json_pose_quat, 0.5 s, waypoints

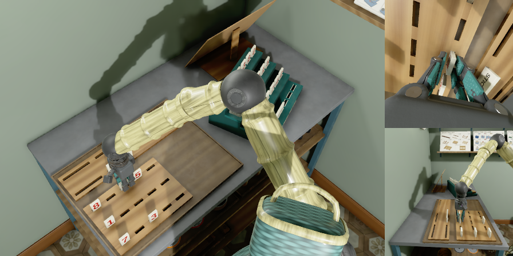R 707 125 47, 0 -1 -100, 98 20 0, 22. Base. Camera -47 294 1337, 52 -31 -80, -52 -85 0
{"arm": {"position": [0.707, 0.125, 0.047], "rotation": [0.002, 0.632, 0.775, -0.003], "gripper": 0.022}, "base": [0.000, 0.000, 0.000]}

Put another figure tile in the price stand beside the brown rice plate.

{"arm": {"position": [0.707, 0.124, 0.047], "gripper": 0.000}}
